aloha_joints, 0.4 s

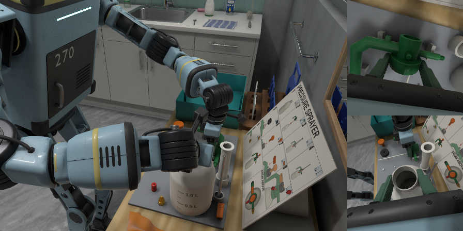R joints 77 45 -67 77 -62 68 -72, 546 -192 198, 1 76 -64, 100 -1 0, 52. L joints 79 -5 -73 39 -120 81 42, 570 14 48, 0 0 -100, 0 -100 0, 63. Torso joints 489. Base. Camera 640 -708 651, -23 80 -55, 96 29 1
[1.376, -0.080, -1.281, 0.679, -2.095, 1.422, 0.732, 0.58, 1.350, 0.789, -1.164, 1.337, -1.088, 1.188, -1.255, 0.47, 0.489, 0.000, 0.000, 0.000]

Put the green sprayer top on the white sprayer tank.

[1.419, 0.030, -1.240, 0.909, -2.035, 1.503, 0.730, 0.45, 1.350, 0.788, -1.165, 1.338, -1.089, 1.187, -1.254, 0.35, 0.489, 0.000, 0.000, 0.000]
